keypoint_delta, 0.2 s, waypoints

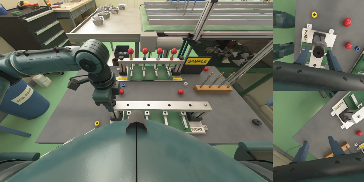R 459 244 136, 0 100 0, -87 0 49, 58. L -102 328 197, 0 100 0, 2 0 100, 49. Base. Head 0 52. Camera 477, 0 78 62, 100 0 0

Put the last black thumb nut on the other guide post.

R504504501499500499500500501 L497495500500501500502501500 B500500500
